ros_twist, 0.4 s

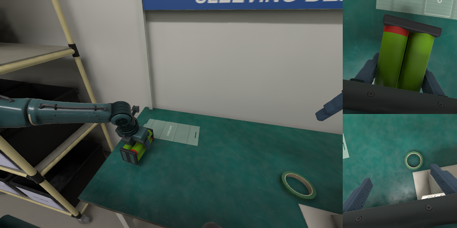R 435 -300 1097, 38 0 -92, 0 -100 0, 110. L 467 252 828, 28 -3 -96, -11 -99 0, 67. Base. Head 15 36. Camera 115 23 1276, 78 20 -59, 25 -97 0

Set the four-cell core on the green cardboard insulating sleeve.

right_twist: {linear: {x: 0.000, y: 0.000, z: 0.000}, angular: {x: 0.00, y: 0.00, z: 0.00}}
right_gripper: {position: 0.110}
left_twist: {linear: {x: 0.186, y: -0.084, z: 0.019}, angular: {x: 0.00, y: 0.00, z: 0.10}}
left_gripper: {position: 0.057}
cmd_vel: {linear: {x: 0.000, y: 0.000}, angular: {z: 0.000}}
head: {pan: 0.00, tilt: 0.00}
